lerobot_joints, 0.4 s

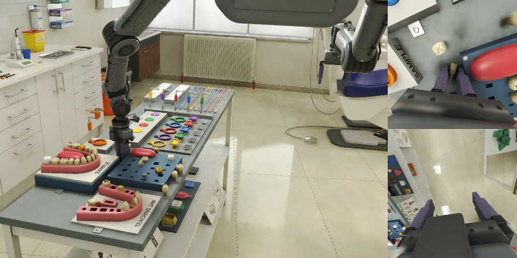R joints 32 -2 -4 69 2 -101 2, 605 -213 305, 0 0 -100, 0 -100 0, 94. L joints 8 47 -35 41 -43 -12 -158, 272 574 13, 0 0 -100, -51 -86 0, 24. Torso joints 786. Base. Camera -1032 -28 690, 91 22 -37, 24 -97 3
{"right_j1.pos": 31.9, "right_j2.pos": -1.7, "right_j3.pos": -3.5, "right_j4.pos": 69.3, "right_j5.pos": 2.1, "right_j6.pos": -101.3, "right_j7.pos": 1.8, "right_grip.pos": 100, "left_j1.pos": 7.7, "left_j2.pos": 46.8, "left_j3.pos": -34.7, "left_j4.pos": 40.9, "left_j5.pos": -43.4, "left_j6.pos": -12.3, "left_j7.pos": -158.3, "left_grip.pos": 25, "t1.pos": 785.6, "forward.pos": 0.0, "left.pos": 0.0, "turn_left.pos": 0.0}

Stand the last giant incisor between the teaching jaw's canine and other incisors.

{"right_j1.pos": 31.9, "right_j2.pos": -1.7, "right_j3.pos": -3.5, "right_j4.pos": 69.2, "right_j5.pos": 2.1, "right_j6.pos": -101.2, "right_j7.pos": 1.8, "right_grip.pos": 100, "left_j1.pos": 8.9, "left_j2.pos": 46.1, "left_j3.pos": -36.3, "left_j4.pos": 38.8, "left_j5.pos": -42.7, "left_j6.pos": -11.2, "left_j7.pos": -158.7, "left_grip.pos": 25, "t1.pos": 786.4, "forward.pos": 0.0, "left.pos": 0.0, "turn_left.pos": 0.0}
